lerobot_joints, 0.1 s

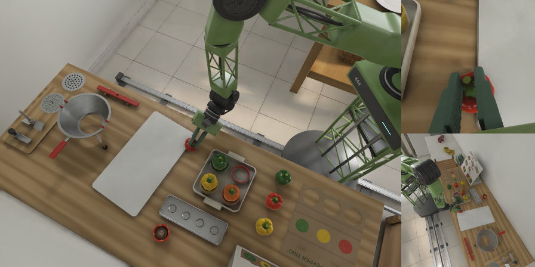R joints 14 64 123 132 59 -36, 833 -34 35, 66 49 -57, 75 -52 41, 17. Torso joints 870. Base. Camera 908 403 1055, -11 -43 -90, -97 24 1
{"j1.pos": 13.9, "j2.pos": 63.6, "j3.pos": 122.9, "j4.pos": 132.4, "j5.pos": 59.2, "j6.pos": -35.9, "grip.pos": 16, "t1.pos": 870.4, "forward.pos": 0.0, "left.pos": 0.0, "turn_left.pos": 0.0}

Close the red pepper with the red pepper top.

{"j1.pos": 13.9, "j2.pos": 63.6, "j3.pos": 122.9, "j4.pos": 132.4, "j5.pos": 59.2, "j6.pos": -35.9, "grip.pos": 11, "t1.pos": 870.4, "forward.pos": 0.1, "left.pos": 0.0, "turn_left.pos": 0.0}
